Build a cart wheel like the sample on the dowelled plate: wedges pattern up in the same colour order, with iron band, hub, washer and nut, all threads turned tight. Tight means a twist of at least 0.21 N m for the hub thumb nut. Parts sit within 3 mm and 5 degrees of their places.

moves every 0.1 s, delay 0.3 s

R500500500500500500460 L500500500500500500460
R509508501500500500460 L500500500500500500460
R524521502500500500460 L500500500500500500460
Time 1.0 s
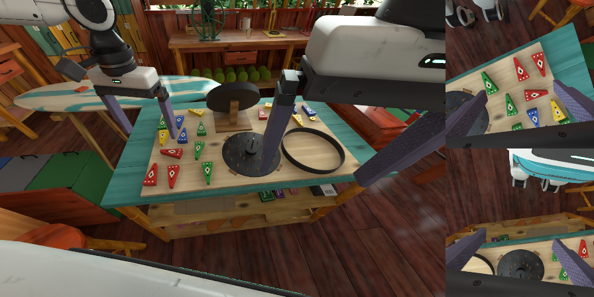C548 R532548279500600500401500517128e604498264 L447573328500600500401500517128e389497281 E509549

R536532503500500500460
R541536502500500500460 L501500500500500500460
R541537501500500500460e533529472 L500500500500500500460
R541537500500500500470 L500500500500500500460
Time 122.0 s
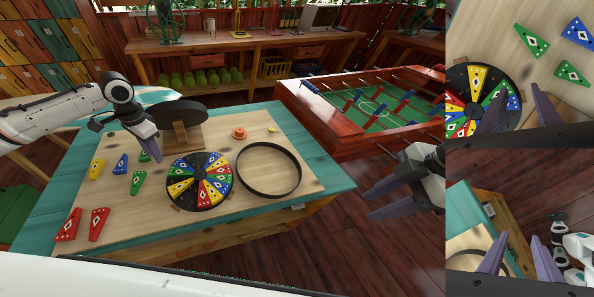C548 R593596282500600500462500408044e635533220 L433609334501600500418500557045e380548281 E507549

L448507502500482500500
L448508502500482501500
L449508502500482501500
L449507501500483500500
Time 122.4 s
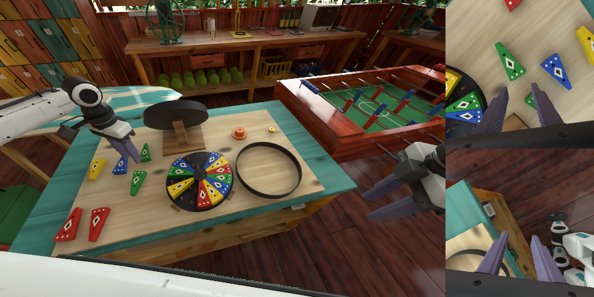C548 R593596282500600500462500408044e635533220 L411612334501600500405501532045e372546270 E507549

L448507501500483500500e494493488
L448508502500482501500
L452508502501483501500
L463511501501487501500
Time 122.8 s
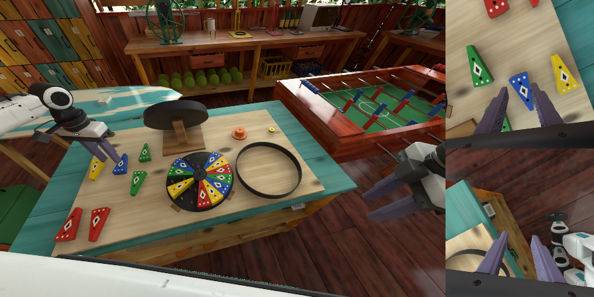C548 R593596282500600500462500408044e635533220 L388616335501600500400501506045e368544263 E507549

L474513501500491501500
L487510501
hold
hold
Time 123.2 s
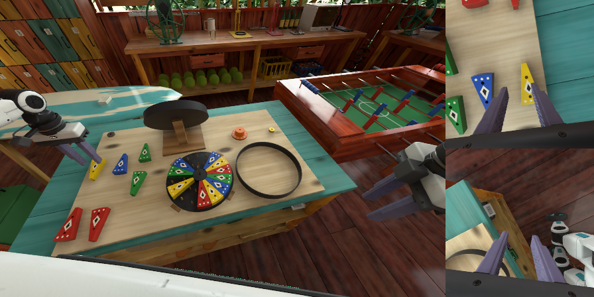C548 R593596282500600500462500408044e635533220 L368620336501600500402501481045e367543261 E507549

hold
L501509500
L501517500500499500500
L501520500
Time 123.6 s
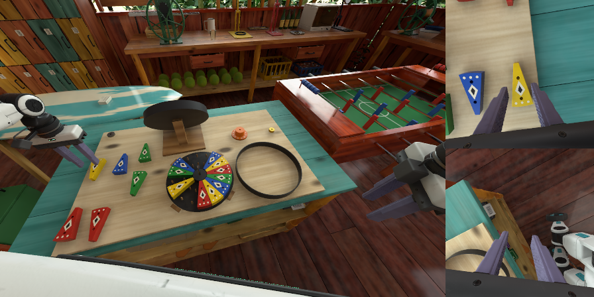C548 R593596282500600500462500408044e635533220 L364622336500600500403500478045e367544262 E507549

L500516500
L500510500
hold
L500500500
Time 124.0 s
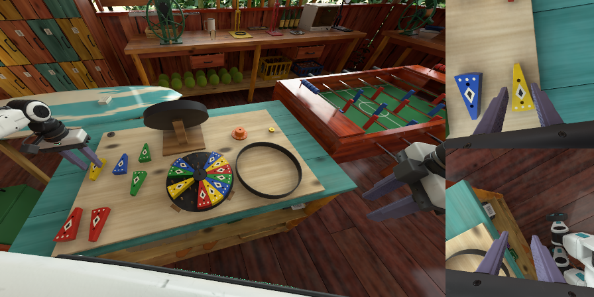C548 R593596282500600500462500408044e635533220 L365628336500600500403500477045e368546263 E507549

L500500500501500500460
L500500500500500500460
L500500500500500500460
hold
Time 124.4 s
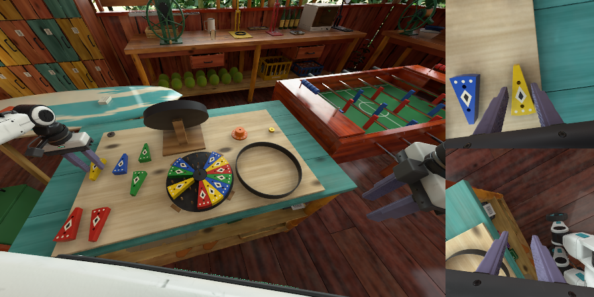C548 R593596282500600500462500408044e635533220 L365631336500600500403500477045e368546263 E507549

L500500500500500500463
hold
L500497500
L500486500
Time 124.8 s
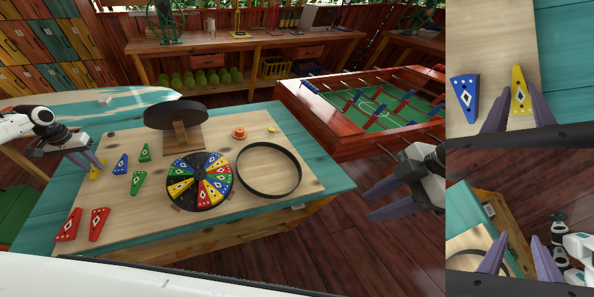C548 R593596282500600500462500408044e635533220 L365631336500600500403500477034e368546263 E507549

L500474500
L500462500
L501456500
L509455500
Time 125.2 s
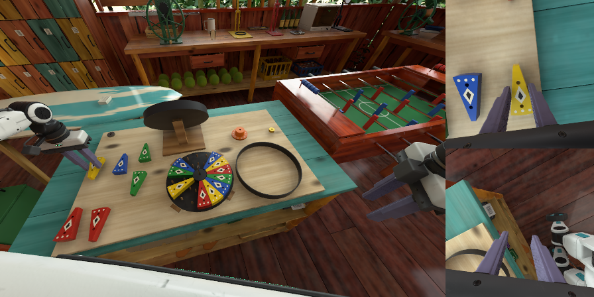C548 R593596282500600500462500408044e635533220 L365627336500600500403500477034e368546262 E507549

L519460501500498500500
L534474503500496500500
L548489504499495500500e504499509
L554497504499494500500
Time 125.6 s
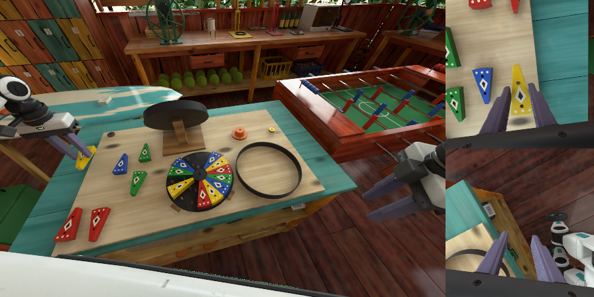C548 R593596282500600500462500408044e635533220 L367608336500600501403500476034e367541261 E507549

L554499504500494499500
L554501504500494499500
L554501504500494499500
L555500504500494499500
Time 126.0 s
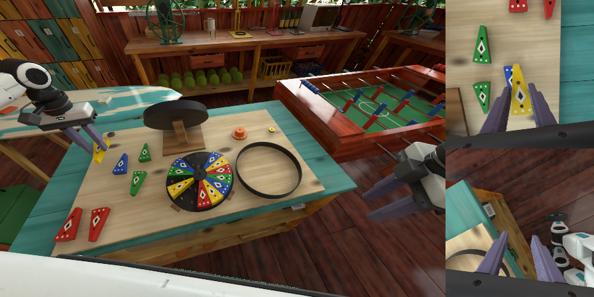C548 R593596282500600500462500408044e635533220 L388603338499600500405499468034e368541265 E507549

L555500504500494499500
L554500505500493500500e521504528
L554500505500493500500e523503528
L554499504500494499500
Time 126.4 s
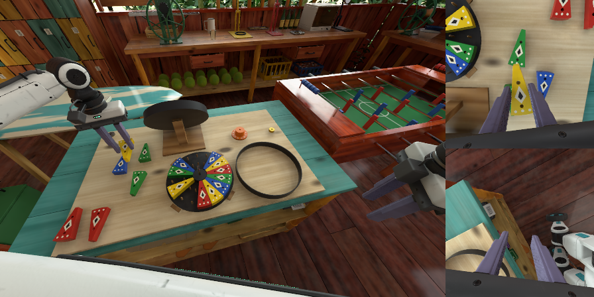C548 R593596282500600500462500408044e635533220 L412603339500600500408500460034e373544273 E507549

L554500504500494499500
L554500504500494500500
L553501504500494500500
L551507504500494500500
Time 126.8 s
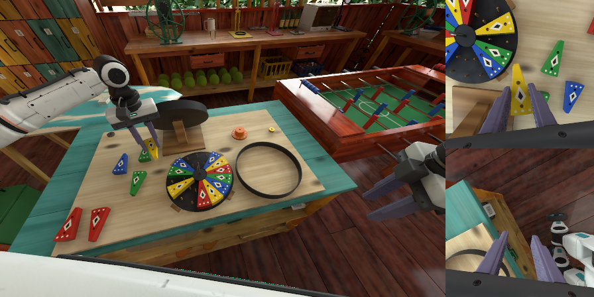C548 R593596282500600500462500408044e635533220 L436603341500600500413500451034e384546285 E507549

L546515504500495499500
L530529503501497499500e519511508
L513539501e507514500
L503537500e501515496
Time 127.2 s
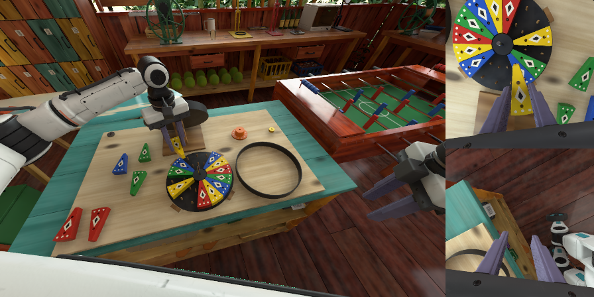C548 R593596282500600500462500408044e635533220 L459605343499600499418499443034e399549297 E507549

L500528499e499511496
L499514500
L499504500
hold
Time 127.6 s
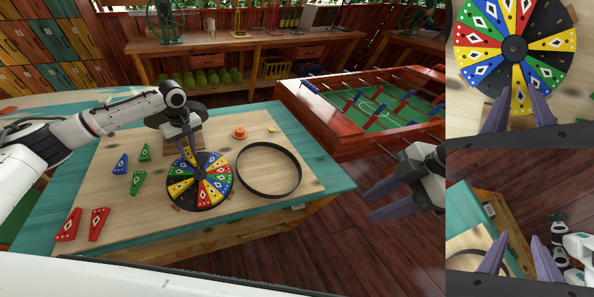C548 R593596282500600500462500408044e635533220 L465620343500600500419500442034e405555298 E507549

hold
L500502500
L500505500
L500507500
L500508500500499500500
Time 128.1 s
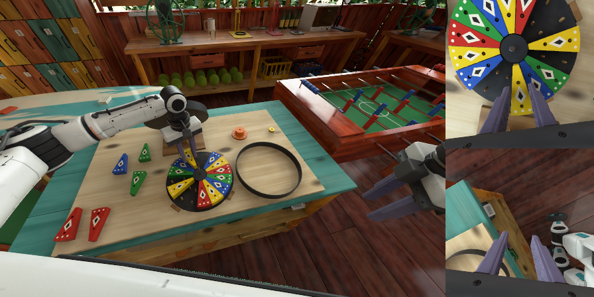C548 R593596282500600500462500408044e635533220 L464622343500600500419500442034e404556298 E507549

L500510500
L500510500500500500511
hold
L500501500
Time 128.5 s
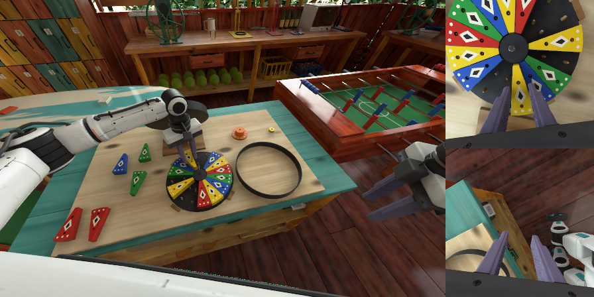C548 R593596282500600500462500408044e635533220 L464625343500600500419500441034e405558298 E507549

hold
hold
hold
L499498500500500500511
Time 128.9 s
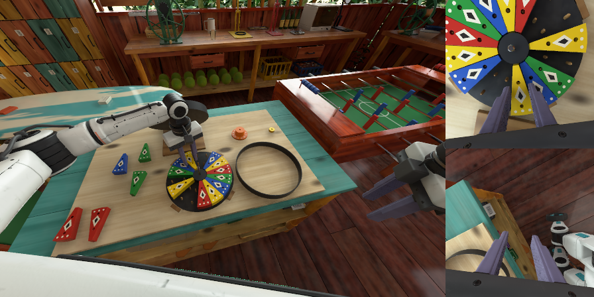C548 R593596282500600500462500408044e635533220 L464628343500600500419500441034e405559297 E507549

L497487500
L492476500501502500500
L474479500502506501500
L455488500503509501500
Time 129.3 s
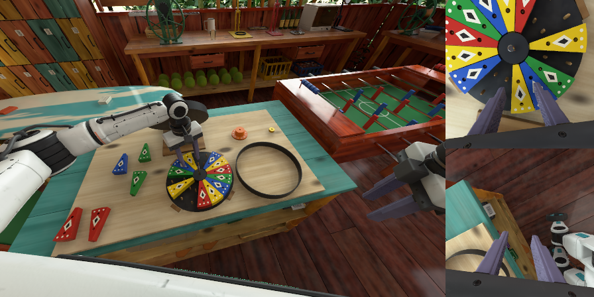C548 R593596282500600500462500408044e635533220 L464627343500600500419500441056e405559297 E507549

L445495500504511501500
L443499500504512502500
L443500500504512503500e465488471
L444500501505512503500e468487470
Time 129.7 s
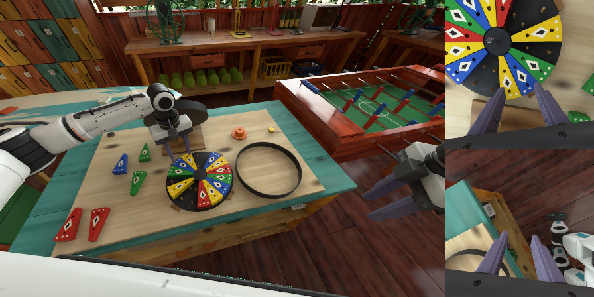C548 R593596282500600500462500408044e635533220 L453619343499600503415501448056e396555293 E507549

L445502506504512503500e474491472
L449505513504510502500e483493480
L463507521503507502500
L478508525501504502500
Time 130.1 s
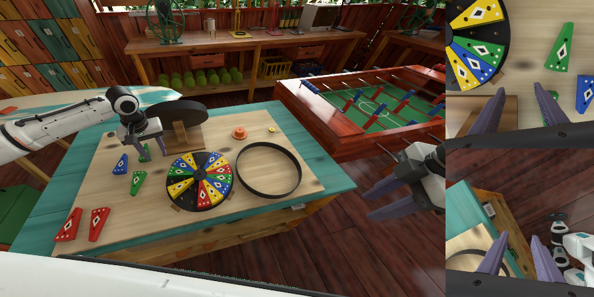C548 R593596282500600500462500408044e635533220 L428619344497599511406501465056e380550280 E507549

L491505518
hold
L500500500501500500500
hold
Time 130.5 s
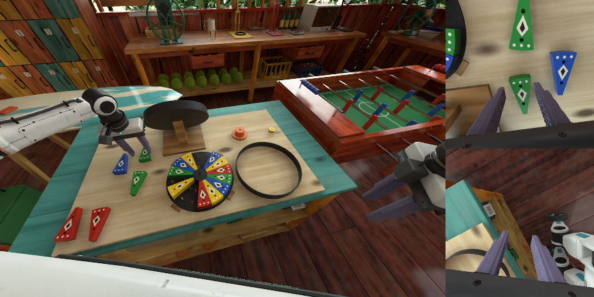C548 R593596282500600500462500408044e635533220 L411622352496599515403500476056e377549277 E507549

hold
L501508501
L501517500
L500520500
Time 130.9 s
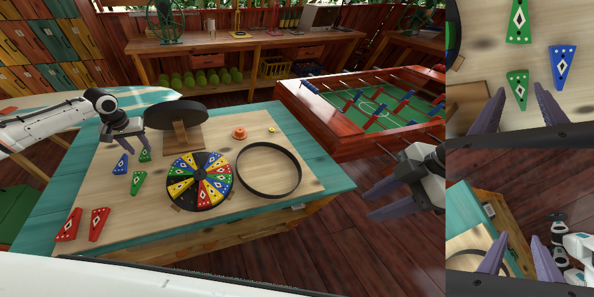C548 R593596282500600500462500408044e635533220 L411622353496599515403500476056e377549277 E507549

L500517500
L500510500
hold
hold
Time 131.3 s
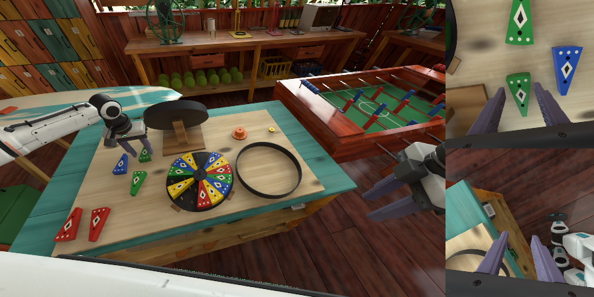C548 R593596282500600500462500408044e635533220 L411628353496599515403500476056e378551278 E507549

L500500500500500500460
L500500500500500500460
L500500500500500500460
hold
L500500500500500500460
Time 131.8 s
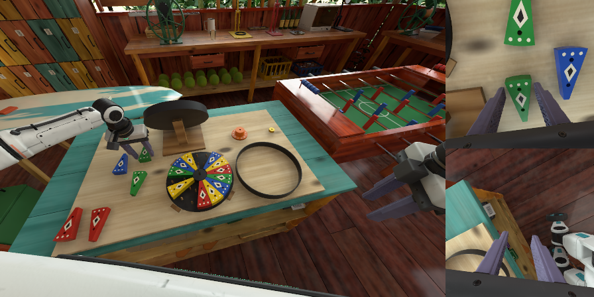C548 R593596282500600500462500408044e635533220 L411631353496599516403500476056e378552278 E507549

L500500500500500500490
L500498500500500500490
L500488500500500500490
L501477499
L508472493500501500500
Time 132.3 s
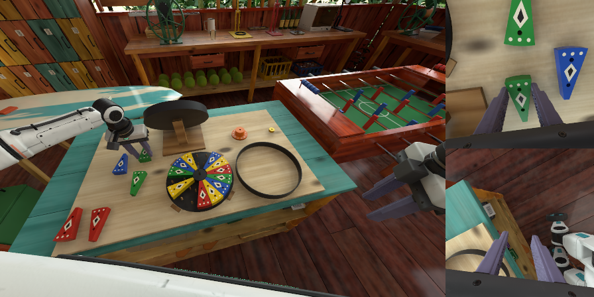C548 R593596282500600500462500408044e635533220 L411631353496599516403500476044e378552278 E507549

L516472487500503500500
L527483477499505500500
L537494469499507500500
L541500466499508500500
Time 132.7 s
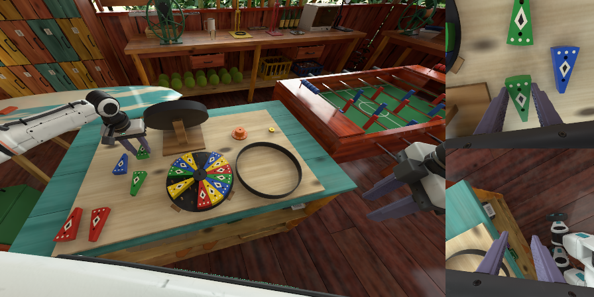C548 R593596282500600500462500408044e635533220 L412622352496599516403500477044e377550277 E507549

L541500465499508500500e501500502
L541501465499508499500
L541500466500508499500
L541500465500508500500
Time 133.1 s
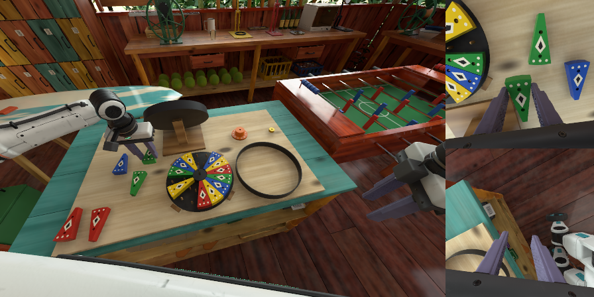C548 R593596282500600500462500408044e635533220 L427618340497599516401499486044e376549276 E507549

L541500465499508500500
L541501466499508500500
L541501466500508499500
L541500466500508499500e524509520
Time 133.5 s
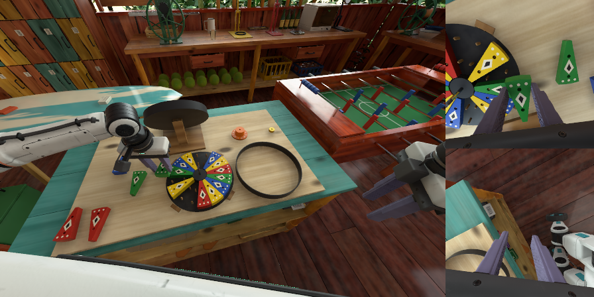C548 R593596282500600500462500408044e635533220 L445618325499599516400500498044e379551279 E507549

L538501467499507500500
L529508476499506500500
L519514485
L508511492500502499500
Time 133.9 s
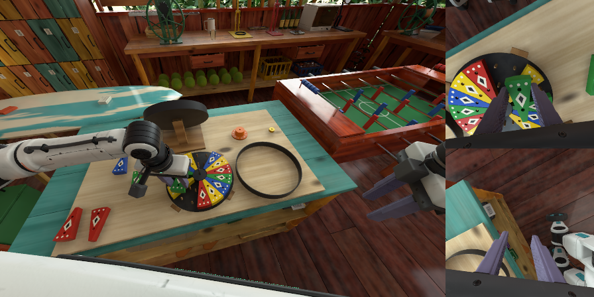C548 R593596282500600500462500408044e635533220 L463618309502599516401500510044e388556286 E507549

hold
L500500500500500500500
hold
hold
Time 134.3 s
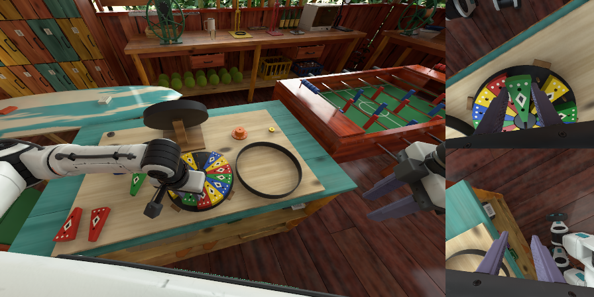C548 R593596282500600500462500408044e635533220 L472622302503599516401500516044e395560291 E507549

L499503500
L499506500
L500507500
L500508500
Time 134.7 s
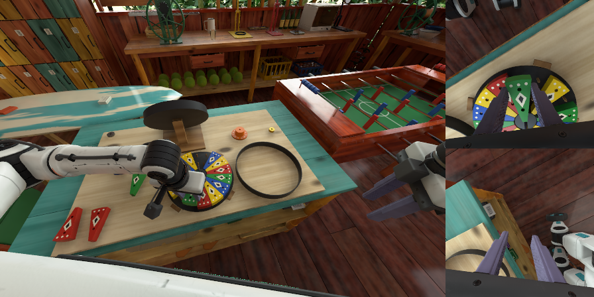C548 R593596282500600500462500408044e635533220 L472622302503599516401500516044e395560291 E507549

L500508500
L500508500500501500512
hold
hold
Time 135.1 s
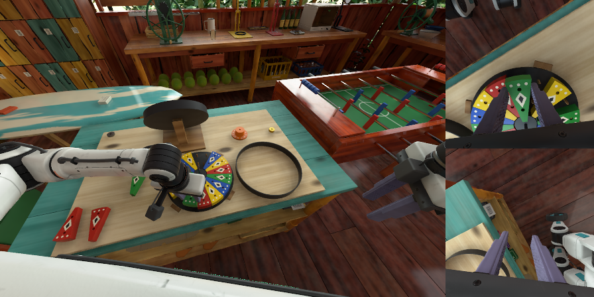C548 R593596282500600500462500408044e635533220 L472625302503599516401500516044e395562290 E507549

hold
L499498501
L498489501500499500500
L495479501500499500489
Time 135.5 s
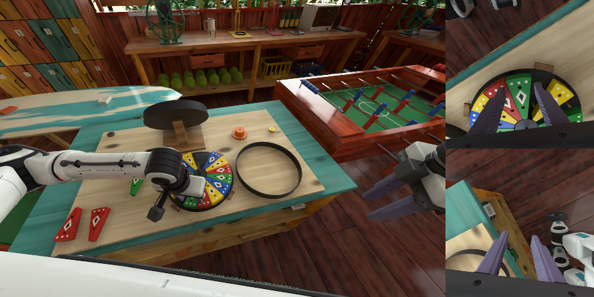C548 R593596282500600500462500408044e635533220 L472627302503599515401500517056e395563289 E507549

L479480504499497500500
L463487507498495500500
L454494507497494499500
L451499504496493499500
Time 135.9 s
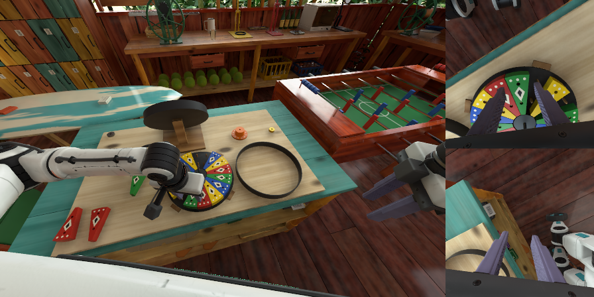C548 R593596282500600500462500408044e635533220 L470622302503599516401500516056e394560290 E507549

L449500501497492500500
L449500498497492501500
L450500493497493500500
L451500489497493500500
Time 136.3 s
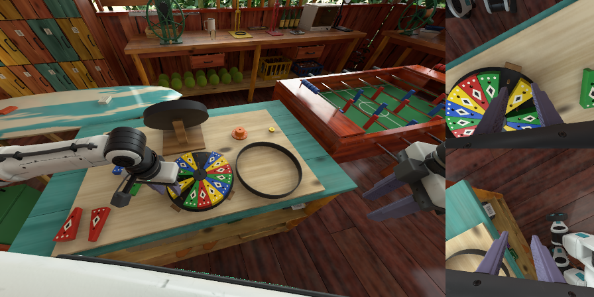C548 R593596282500600500462500408044e635533220 L452619305503599512400502507045e378553277 E507549

L452500485497493501500
L452500482497493501500
L454500479497493500500
L456500475497493500500
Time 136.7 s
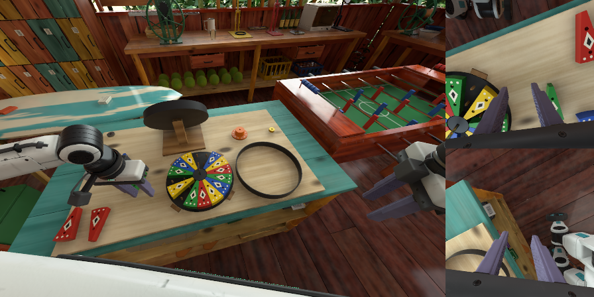C548 R593596282500600500462500408044e635533220 L430619302502600508400502496045e365543257 E507549

L457500472497493501500e499475456
L460501472497493501500
L470506478498495501500
L481511484498497501500
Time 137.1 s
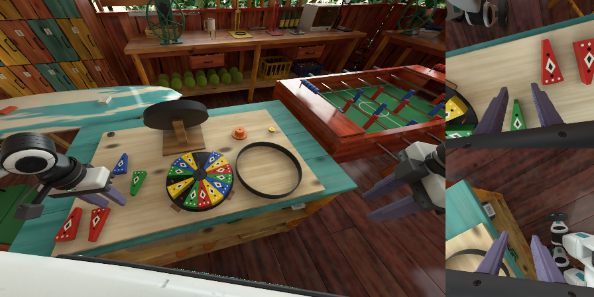C548 R593596282500600500462500408044e635533220 L409619293501600503401502485045e361530237 E507549

L491508492
hold
hold
L500500500
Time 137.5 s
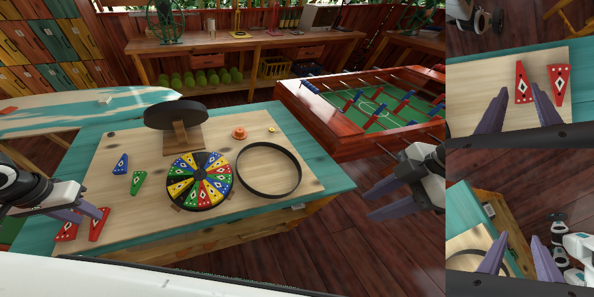C548 R593596282500600500462500408044e635533220 L396622283500600500403500478045e362523224 E507549

L500501500
L500509500
L501517501
L501519501
L501517501
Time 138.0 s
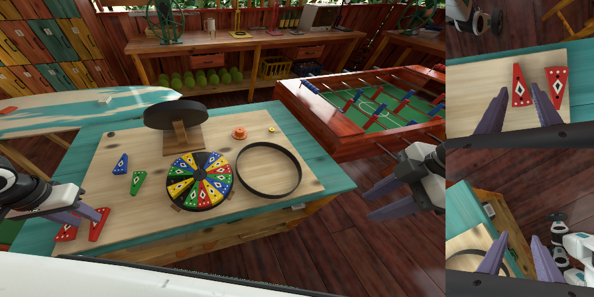C548 R593596282500600500462500408044e635533220 L395622282500600500403500477045e362522224 E507549

L500510500
L500503500
hold
L500499500500500500460
